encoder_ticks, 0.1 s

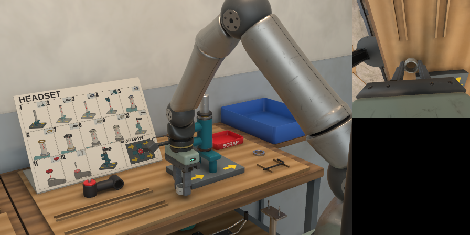R joints -29 34 -19 112 18 38 89, 504 111 35, 0 0 -100, 100 0 0, 35. Torso joints 474. Camera -395 664 581, 82 -49 -30, -52 -85 -3
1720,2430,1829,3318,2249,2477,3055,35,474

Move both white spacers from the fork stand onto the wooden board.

1724,2440,1834,3319,2255,2465,3050,25,474
